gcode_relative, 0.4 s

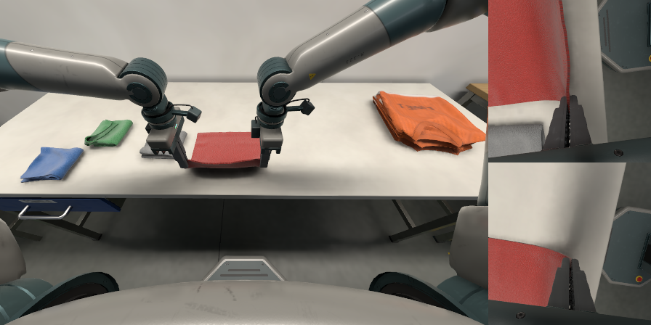R 451 -63 873, 1 0 -100, -100 0 -1, 3. L 450 194 873, 1 0 -100, -100 -1 -1, 3. Base. Head 0 52. Camera 130 1 1288, 61 0 -79, 0 -100 0

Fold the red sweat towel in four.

T1 G91 G1 X-6.6 Y-0.2 Z-2.6 A0.0 B0.0 C0.0 S1.3
T2 G91 G1 X-7.1 Y0.8 Z-3.1 A0.0 B0.0 C0.0 S0.0
